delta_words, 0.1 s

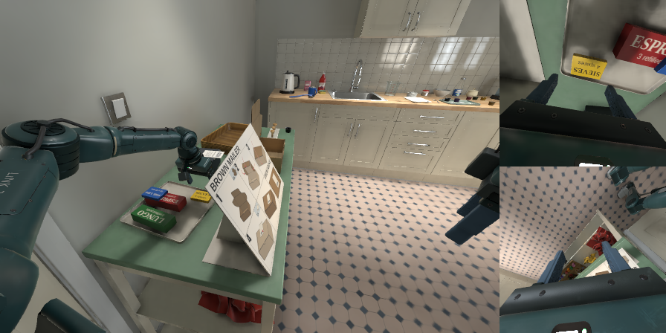R 342 236 225, -9 99 12, -79 0 -62, 70. L -180 427 599, 8 96 26, -95 0 30, 89. Base. Camera 508, 0 51 86, 100 0 0

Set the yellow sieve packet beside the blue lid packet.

R right 0 L left 2 down 6 away 1 tipaway 0 B500500500
